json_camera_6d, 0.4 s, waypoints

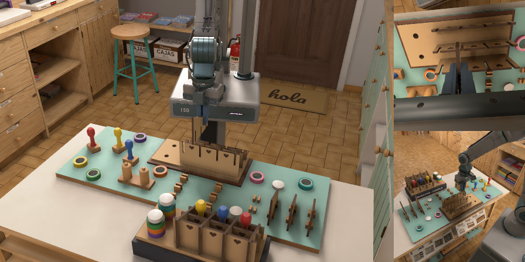R 19 -34 1153, 0 84 54, 93 20 -31, 5. Base. Camera 1592, 0 -83 -55
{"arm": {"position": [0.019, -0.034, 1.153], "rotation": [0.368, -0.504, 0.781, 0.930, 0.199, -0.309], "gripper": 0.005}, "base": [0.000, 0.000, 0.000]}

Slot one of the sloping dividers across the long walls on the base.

{"arm": {"position": [-0.017, -0.039, 1.199], "rotation": [0.368, -0.507, 0.780, 0.930, 0.203, -0.307], "gripper": 0.000}, "base": [0.000, 0.000, 0.000]}
